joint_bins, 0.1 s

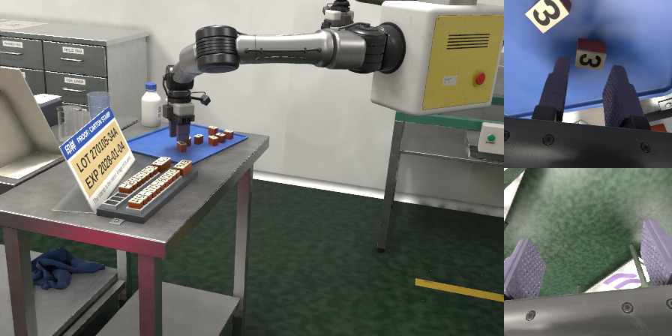R joints 102 27 -89 88 100 -96 62, 561 -108 301, 0 0 -100, 0 -100 0, 94. L joints 95 78 -118 92 90 -67 106, 444 558 58, 0 0 -100, -100 -5 0, 35. Torso joints 339. Base. Camera -1077 1242 572, 80 -50 -35, -51 -86 5

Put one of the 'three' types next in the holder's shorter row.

128 128 128 128 128 128 128 255 125 127 127 127 128 132 130 95 128 128 128 128
